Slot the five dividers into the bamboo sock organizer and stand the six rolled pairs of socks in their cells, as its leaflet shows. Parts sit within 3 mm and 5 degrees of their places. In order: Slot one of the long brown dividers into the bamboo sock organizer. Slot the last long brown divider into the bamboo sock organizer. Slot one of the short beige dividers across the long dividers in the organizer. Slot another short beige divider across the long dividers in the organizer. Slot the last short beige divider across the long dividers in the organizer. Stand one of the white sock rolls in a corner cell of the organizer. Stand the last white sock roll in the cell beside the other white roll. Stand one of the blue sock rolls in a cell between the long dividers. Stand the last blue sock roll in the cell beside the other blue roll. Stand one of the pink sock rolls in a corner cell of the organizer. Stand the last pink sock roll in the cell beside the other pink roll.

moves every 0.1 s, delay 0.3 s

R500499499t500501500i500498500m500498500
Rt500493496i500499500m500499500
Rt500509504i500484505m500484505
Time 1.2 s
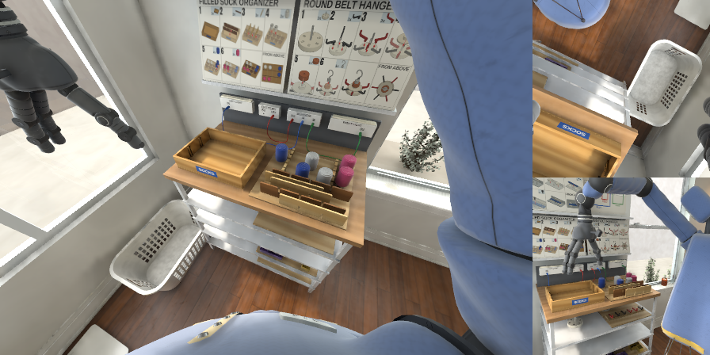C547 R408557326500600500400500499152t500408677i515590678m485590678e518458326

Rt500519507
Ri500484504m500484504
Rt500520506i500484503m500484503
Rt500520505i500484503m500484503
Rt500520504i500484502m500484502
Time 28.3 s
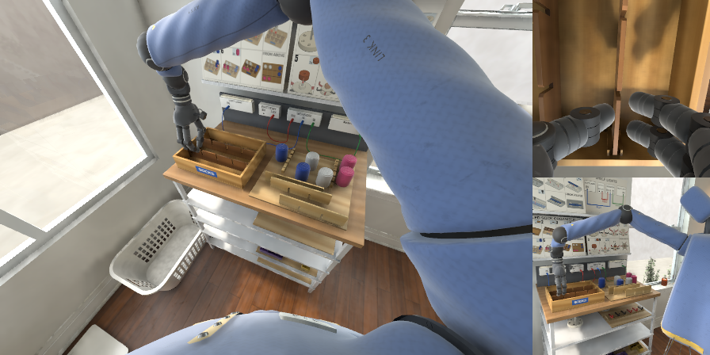C547 R427615400500600492463492407012t500482676i515517678m485517678e520497353

R546493470
R545497470
R545498470
R545499469500501499500e547493497
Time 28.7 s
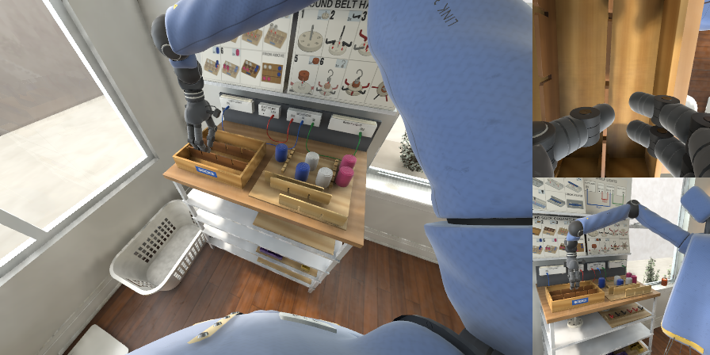C547 R444608389499600493463493407012t500482676i515517678m485517678e540487354

R544499469e546493495
R544499469e546496494
R544500470499500500500e546498492
R544500471e546498491
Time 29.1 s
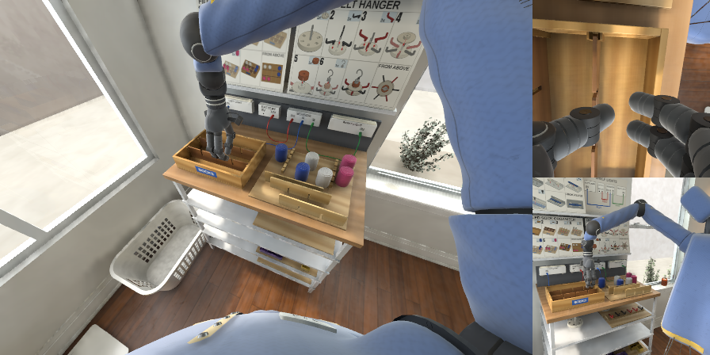C547 R464608377499600494462494408012t500482676i515517678m485517678e563484353

R545499470e546498490
R544499470e544499488
R544499470e545500486
R545499469e546500483
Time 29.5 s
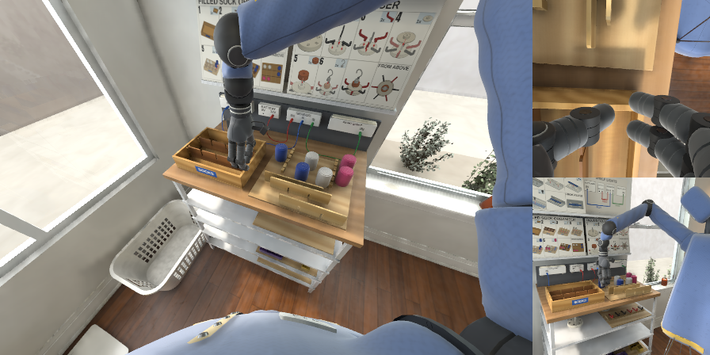C547 R484608364498600494462494408012t500482676i515517678m485517678e584481349

R544499470500501499500e545500482
R544500470e545502481
R544500470e546503479
R544501470e546505477
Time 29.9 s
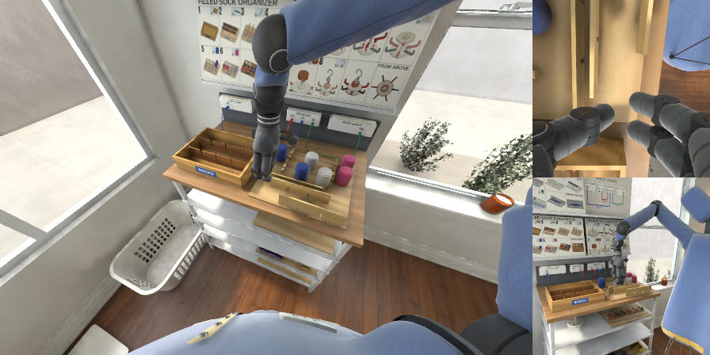C547 R504608351498600494462494408012t500482676i515517678m485517678e604480343

R543502471e546507476
R538505474e540509479
R531508478e533509483
R519509486
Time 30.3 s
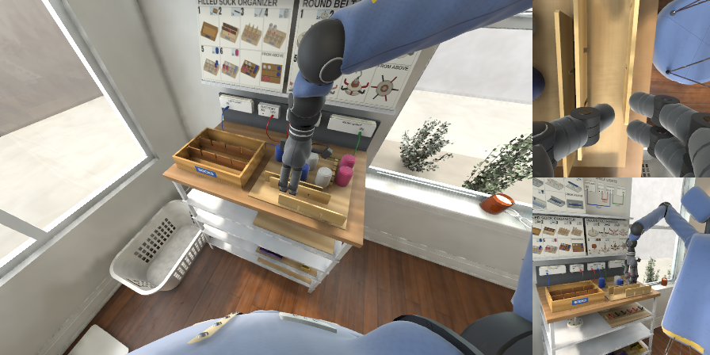C547 R524609339498600495461494408012t500482676i515517678m485517678e624481333

R509509493500500499500
hold
hold
R499499499500500500500
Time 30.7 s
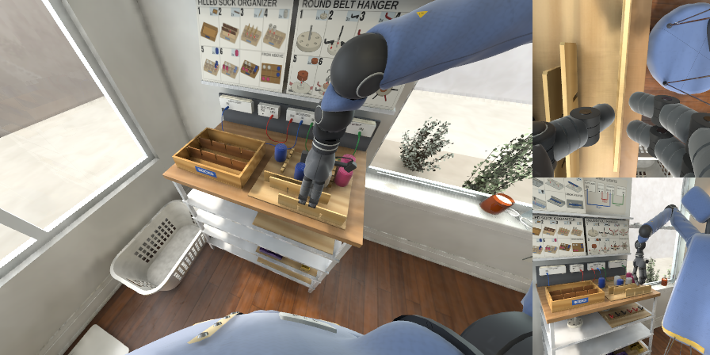C547 R535612331498600494461494408012t500482676i515517678m485517678e637484326

hold
hold
R499503499
R498508498500501500500
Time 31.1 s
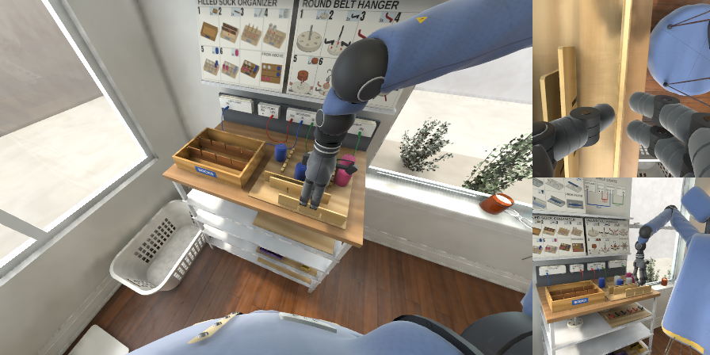C547 R536613331498600494461494408012t500482676i515517678m485517678e638485326

R498512499
R499513499
R499512499
R499508499
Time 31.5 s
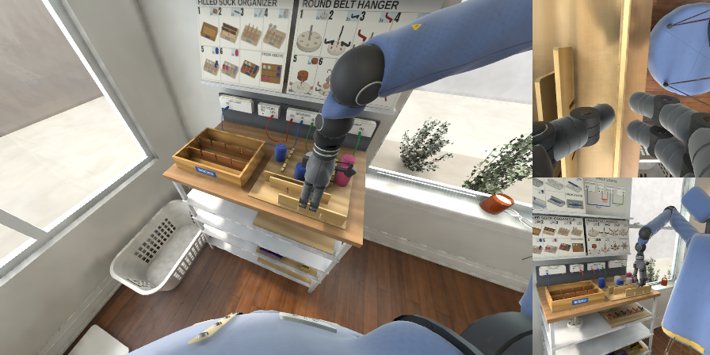C547 R536616331498600494460494408012t500482676i515517678m485517678e637487327

R499503499
hold
hold
R499499499
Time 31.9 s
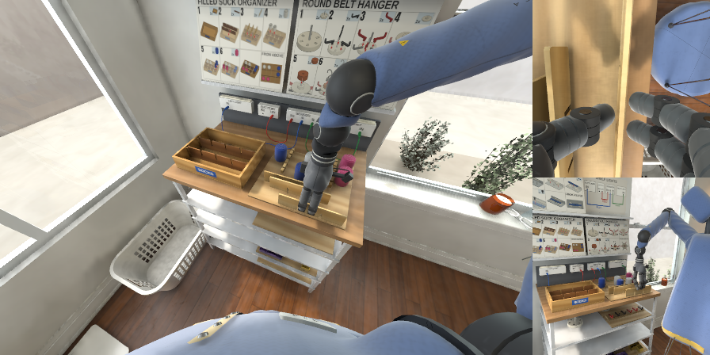C547 R536621330498600494460494408012t500482676i515517678m485517678e637491330

hold
R498500499e502500499
hold
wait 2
Rt500504500i500496500m500496500
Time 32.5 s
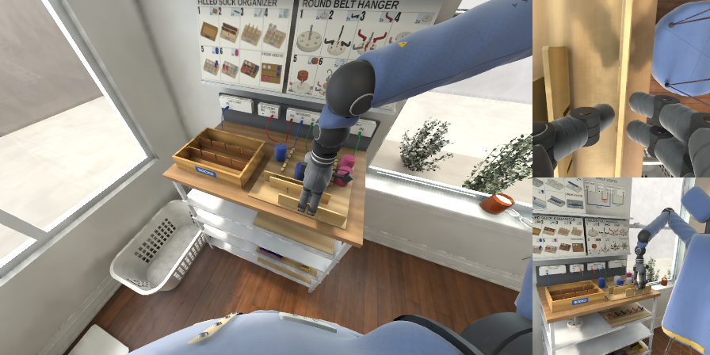C547 R536621330498600494460494408012t500482676i515517678m485517678e636490331

Ri500495500
Rt500504500i500495500m500495500
Rt500504500i500495500m500495500
Rt500504500i500495500m500495500
Rt500501500i500499500m500499500
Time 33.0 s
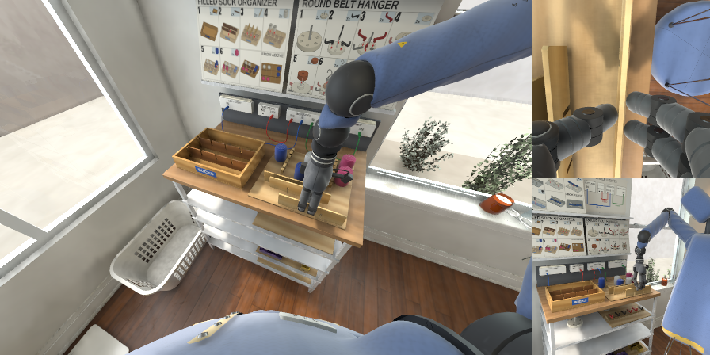C547 R536621331498600494460494408005t500485676i515513678m485513678e636490331

Rt500507496i500495497m500495497
Rt500515492i500489494m500489494
Rt500520490i500485493m500485493
Rt500518491m500486494
R499498499
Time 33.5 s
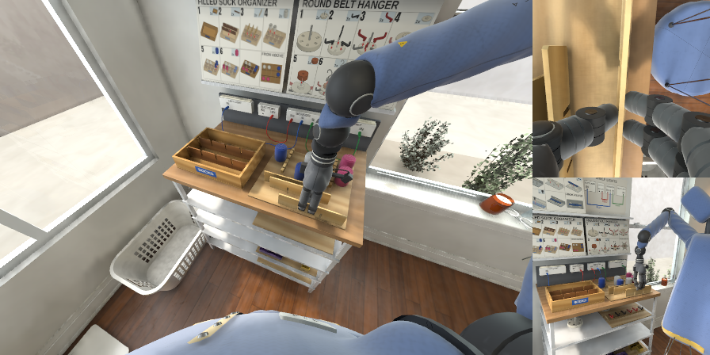C547 R536621331498600494460494408001t500487677i515511678m485511678e636490331

R499493499
R499487499
R499479499
R499472499e507485484
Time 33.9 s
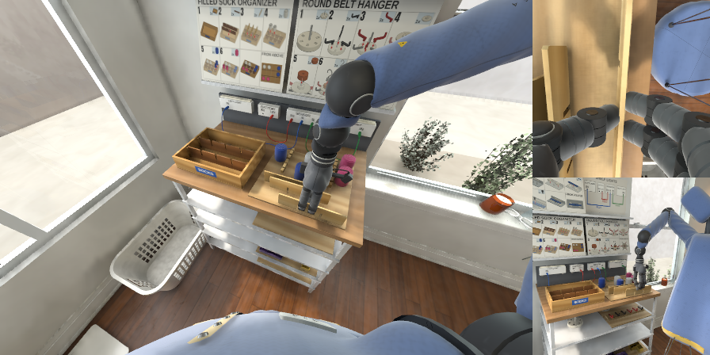C547 R536621330498600494460494408000t500488676i515510677m485510677e636490330

R498469500e505483483
R496468501500498500500e504484484
R487473508500495500500e494486494
R477478516500491499500e480487506
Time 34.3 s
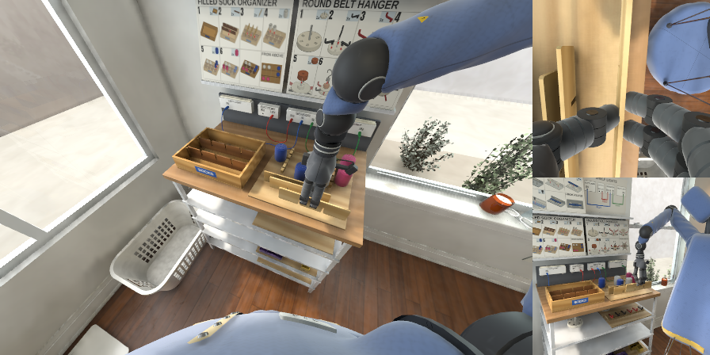C547 R536611331497600495460494408000t500488676i515510677m485510677e638485326

R467485523499486499500e467488516
R460489528499483499500
R458493529500482499500
R458496529501482500500e456494522
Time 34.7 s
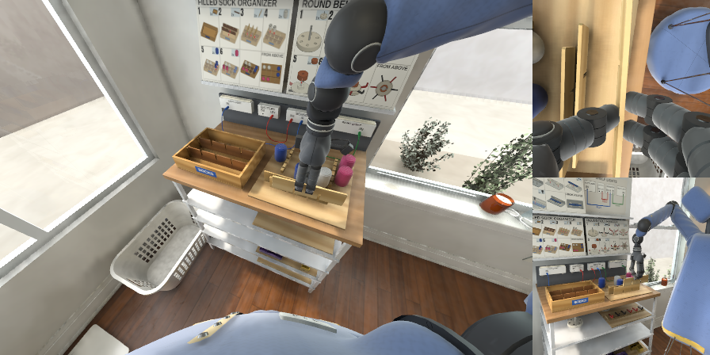C547 R529601336498600494470494405000t500488676i515510677m485510677e633478324

R459497529501482500500e458495519
R459498529501482500500e456497518
R458499529501482500500e455498517
R458499530501482500500e455498515
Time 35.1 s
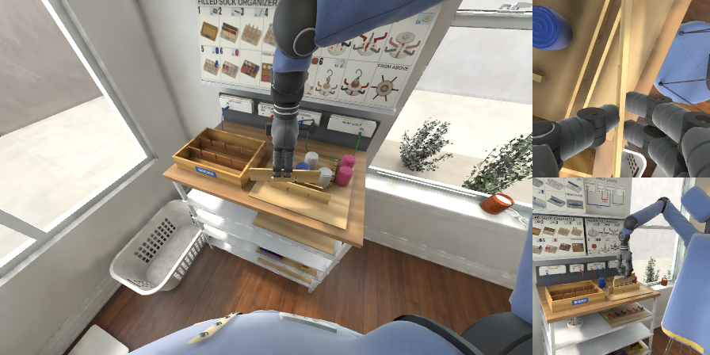C547 R511599349501600493497493400000t500488676i515510677m485510677e614473333

R459499530501482500500e455498513
R459499530501482500500e454499511
R459499529501482500500e454499509
R458499529502482500500e452500507
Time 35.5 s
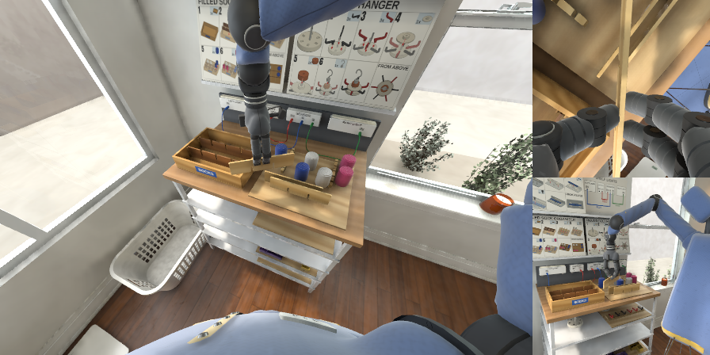C547 R493599362504600493525493403000t500488676i515510677m485510677e592471340

R458498529502482500500e452501505
R459499530502482500500e451502503
R459499530501482500500e451503502
R459499530501482500500e451504501
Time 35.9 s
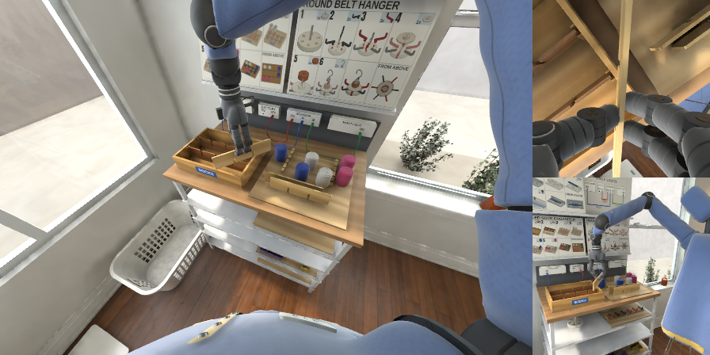C547 R476599375506600495550493414000t500488676i515510677m485510677e571470344

R459499529502482500500e450505499
R459500529502482500500e450507497
R459501529502482500500e449510496
R460502529501482500500e449513496
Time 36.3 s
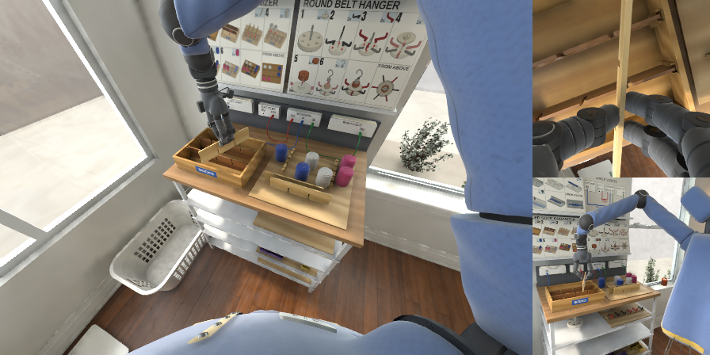C547 R458599389507600497572493431000t500488676i515510677m485510677e548471344

R463505526501484501500e456517499
R469507522502487501500e468524506
R481508514502492500500e482524509
R492508507502496500500e493519509
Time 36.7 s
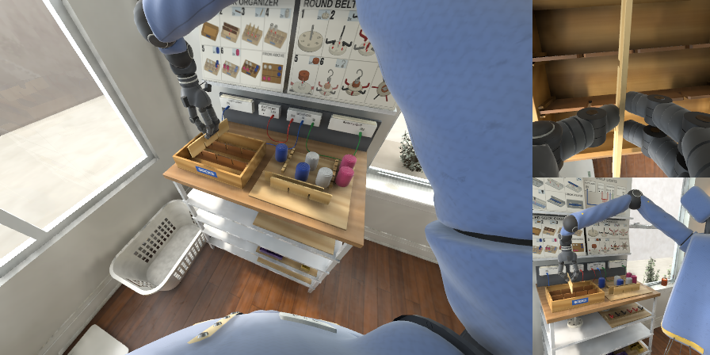C547 R440600402508600499588493453000t500488676i515510677m485510677e525474342

R498504502
hold
hold
hold
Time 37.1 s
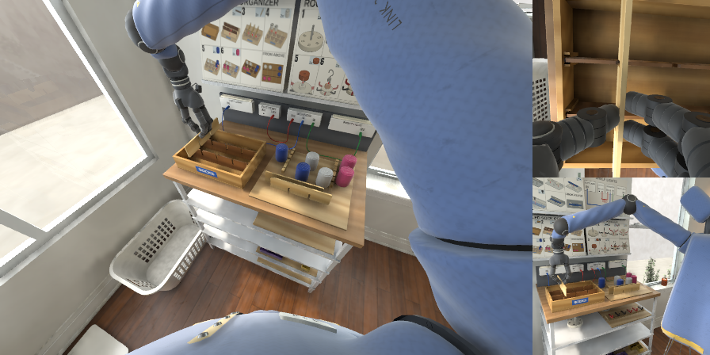C547 R433604407508600501593493463000t500488676i515510677m485510677e516483344

hold
hold
R501499499
hold
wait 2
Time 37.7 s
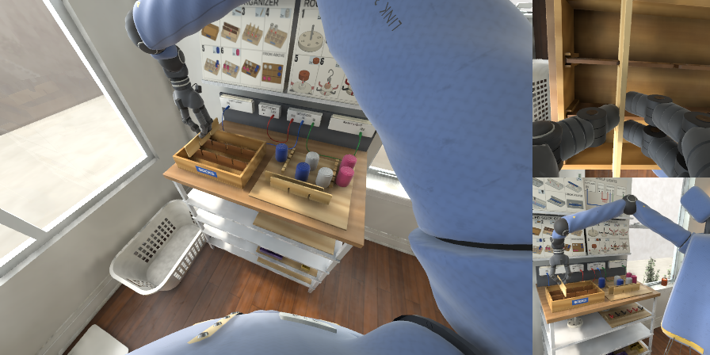C547 R433604407508600502592494462000t500488676i515510677m485510677e516483344

R501502499499500499500
R501505499499500498500e494513505
R500506499e496515508
R500506499e499512507
R500505496e499509505
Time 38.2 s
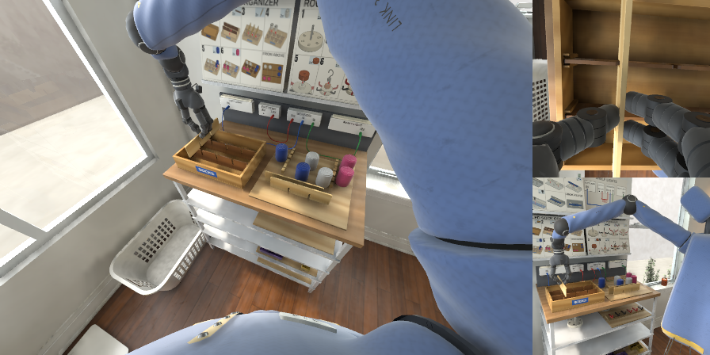C547 R433604407508600501592493462000t500488676i515510677m485510677e516483345

R499503495e498507503
R499501496
R500502498499500500500
R500504500497500501500
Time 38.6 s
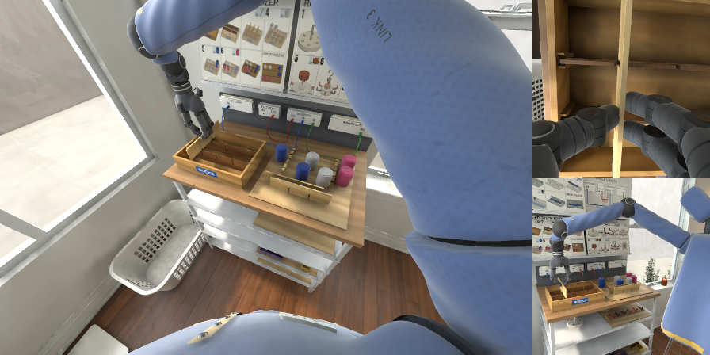C547 R433607407509600501592492462000t500488676i515510677m485510677e516488347

R500506501497500501500
R501510500498500501500
R501512500498500501500
R501515500
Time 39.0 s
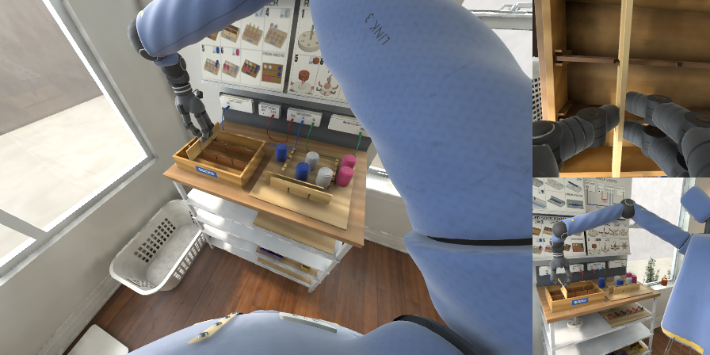C547 R433609406509600499592492463000t500488676i515510677m485510677e516489348

R500516500
R500516499
R500514499
R500510499
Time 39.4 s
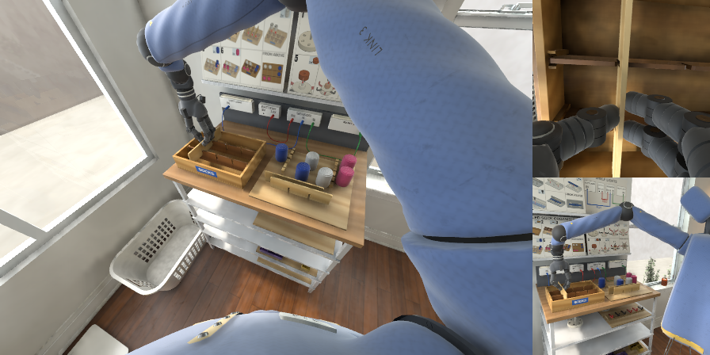C547 R433614407508600496592491463000t500488676i515510677m485510677e516493350

R500506499
hold
hold
hold
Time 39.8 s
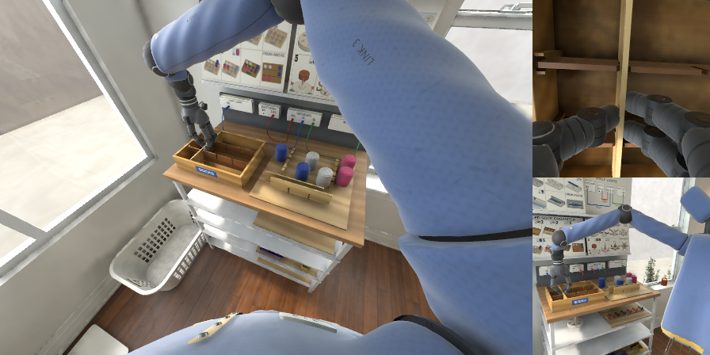C547 R433621407508600496592491463000t500488676i515510677m485510677e516497352

R500500499t500509496i500492497m500493497
R500501499t500499500i500499500m500499500
Rt500498500i500501500m500501500
Rt500498500i500503500m500503500
Rt500497500i500504500m500504500
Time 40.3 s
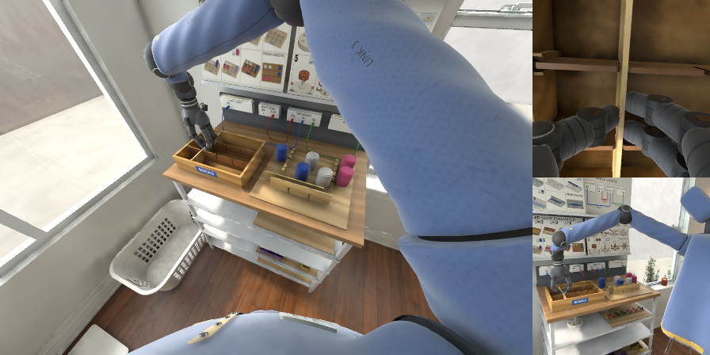C547 R433622407508600496592492463000t500488676i515510678m485510677e516498352

hold
Ri500503500m500503500
Rt500499500
R500498499t500499500i500502500m500502500
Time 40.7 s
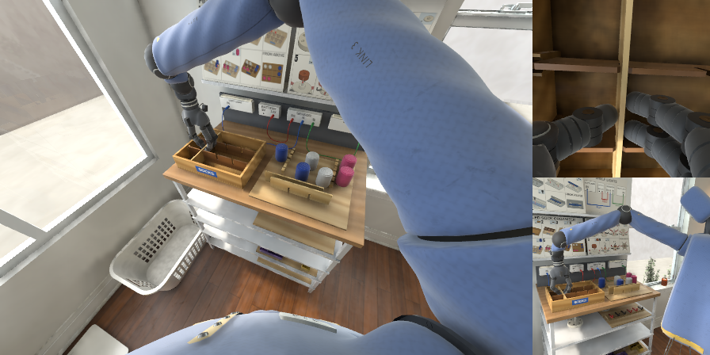C547 R433622407508600496592491463007t500484676i515514678m485514678e516498352

hold
R499498499t500499500
hold
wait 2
R501493499i500499500
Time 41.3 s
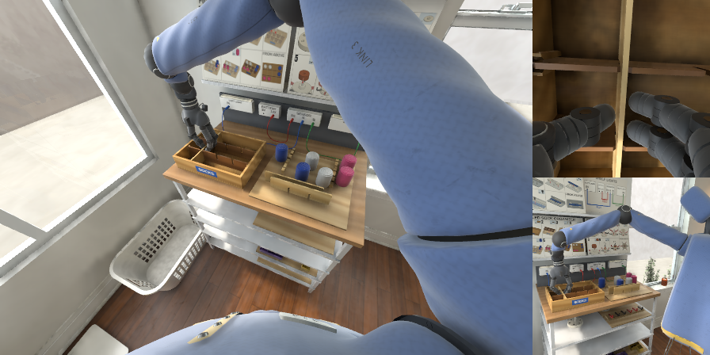C547 R433622407507600496592492463011t500483676i515517678m485517678e516498352

R501486498t500505499i500496499m500496499
R502476497t500501500i500499500m500499500
R504470496500502500500t500505498i500495498m500495498
R511471492501506501500t500500501i500499500m500500501
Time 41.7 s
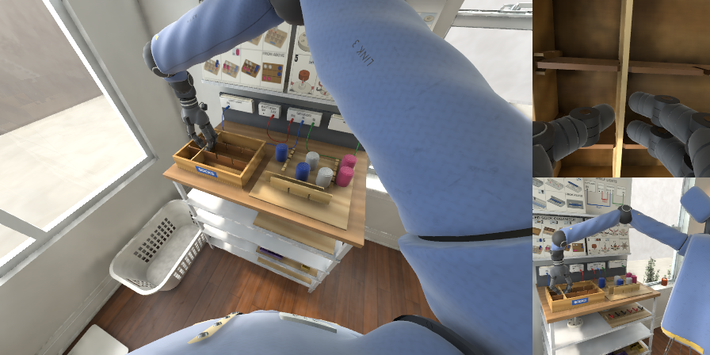C547 R433620407508600496592492463012t500482676i515516678m485517678e516497352

R520479487502509501500t500504499i500497499m500497499
R531488482502513502500t500497501i500503501m500503501
R536496478502516502500t500497501i500502501m500501501
R538499476502518503500
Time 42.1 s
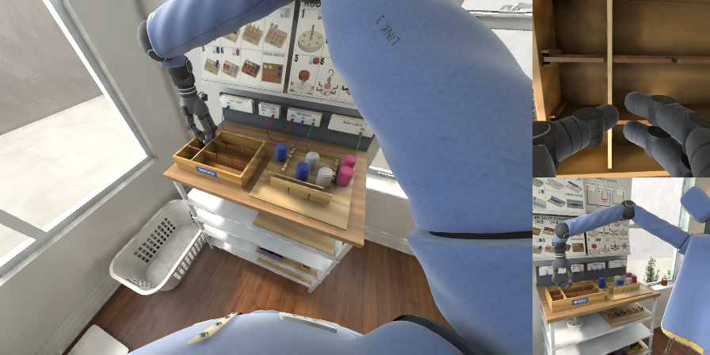C547 R437609405506600497590493457005t500486675i515513677m485514677e521490350

R537499475501518503500t500499501
R538499475501517502500e553500504
R538499475502517502500e550500501
R537498475502518502500e550501499
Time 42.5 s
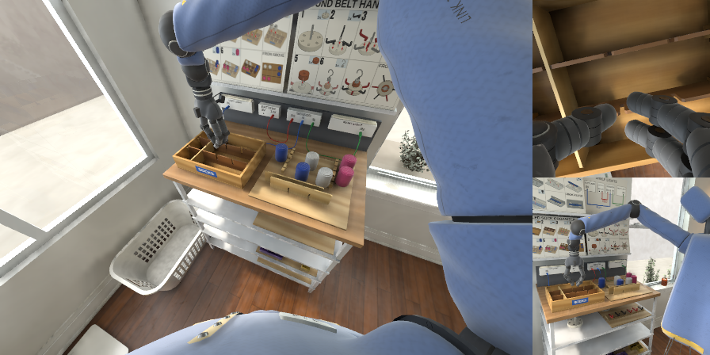C547 R452607395502600500577499436009t500484676i515515678m485515678e545487354

R538499475502518502500
R537499476502518502500
R537500476501518502500
R537499475502517501500
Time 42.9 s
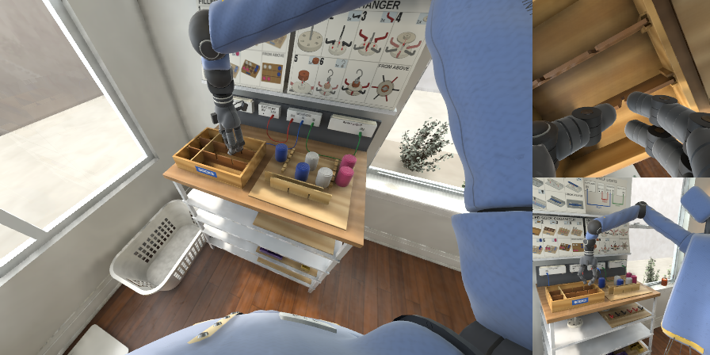C547 R469607385498600504557504418009t500483677i515515678m485515678e568486354

R537499475503518500500e537498490
R536499475503518500500e532497489
R536499475502517499500e531498489
R537499475503517499500e530498489
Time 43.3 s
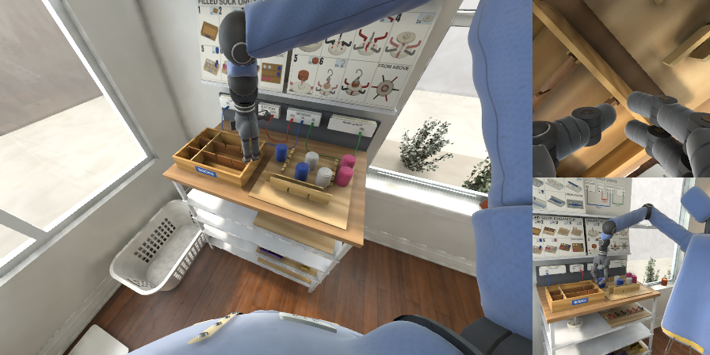C547 R486607375497600509533510406009t500483677i515515678m485515678e588487352

R537500476503518499500e529498488
R537500475503518499500e524487483
R537501475503518499500e519478478
R536501475503518499500e520484481
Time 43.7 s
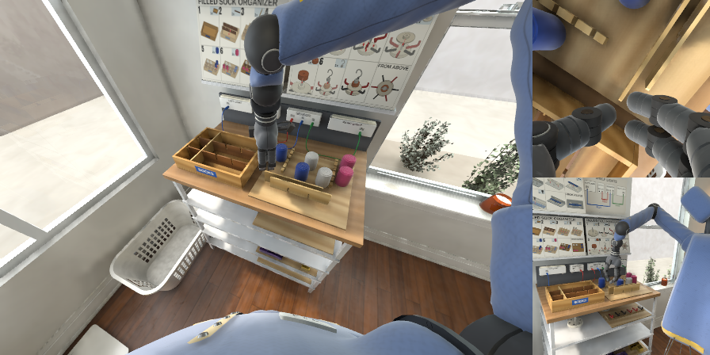C547 R500607366499599514510514402009t500483677i515515678m485515678e602485347

R536503475503518499500e523496486
R532506479502515499500e520501490
R527508482502513499500e516502494
R516509488501509499500
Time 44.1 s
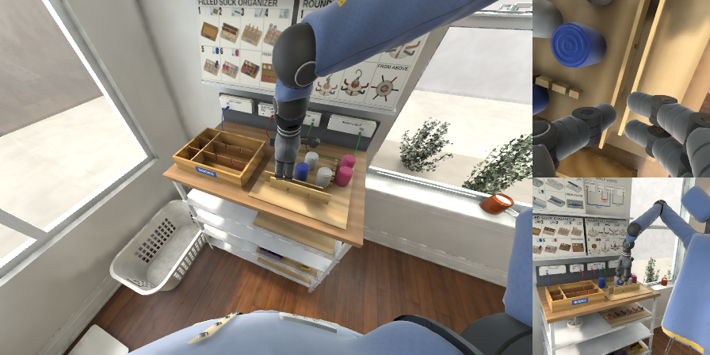C547 R519609355505598520480520404009t500483677i515515678m485515678e612479339

R508509493501505499500
R502505497
R500500498500500500500
R499498499
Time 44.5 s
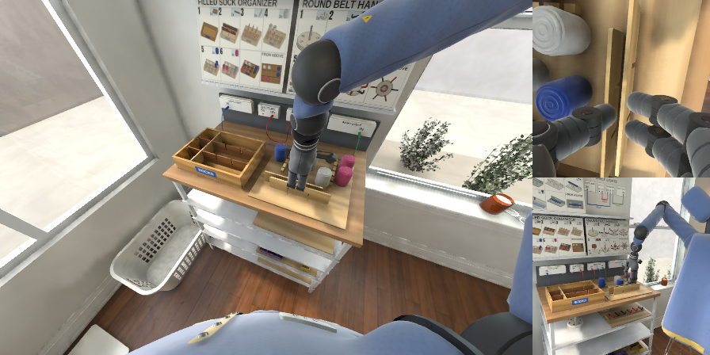C547 R529613348508597521464523410009t500483677i515515678m485515678e617479336

hold
hold
hold
R498500499
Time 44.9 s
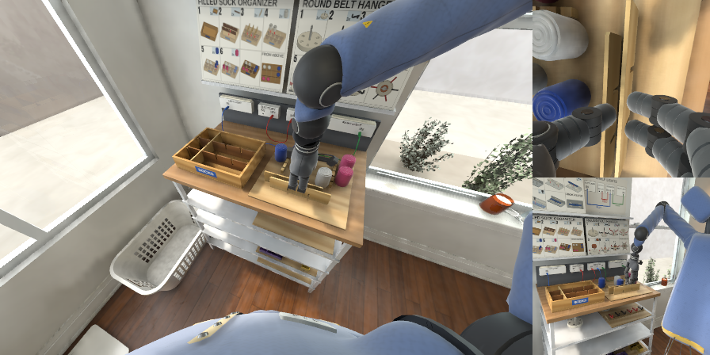C547 R530613348508597522463523410009t500483677i515515678m485515678e618480336

R498500499
hold
hold
R498505499
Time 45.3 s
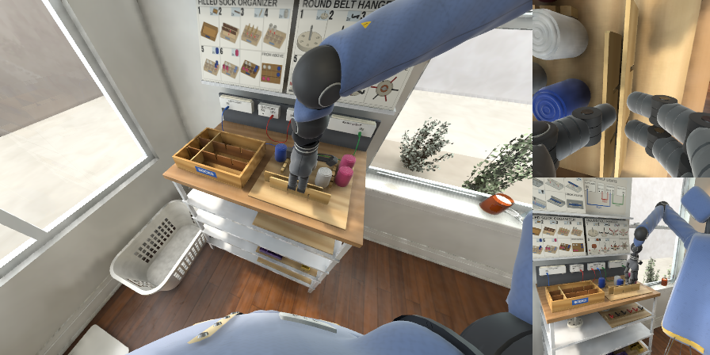C547 R530614348508597522463523410009t500483677i515515678m485515678e618480336

R497511499
R498512499
R499508499
R499503498
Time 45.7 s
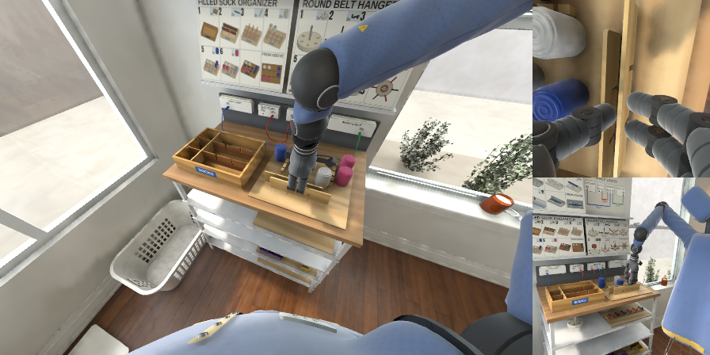C547 R529615348508597521463523410009t500483677i515515678m485515678e617481337

R498500497
R497499494
R496499492
R497501494
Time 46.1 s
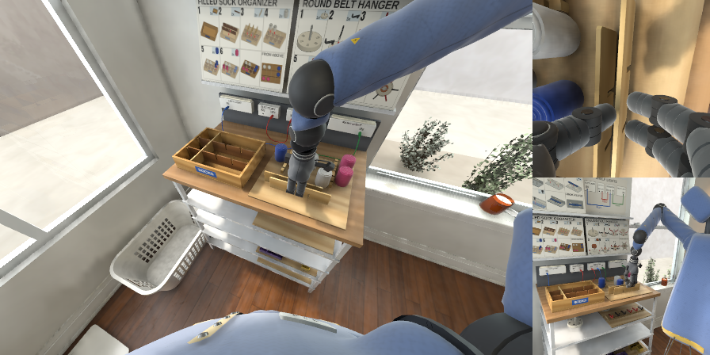C547 R529619348508597522463523410009t500483677i515515678m485515678e616484340

R498504498
R499506500e500504502
R500506500e500504502
R500503500e502505501
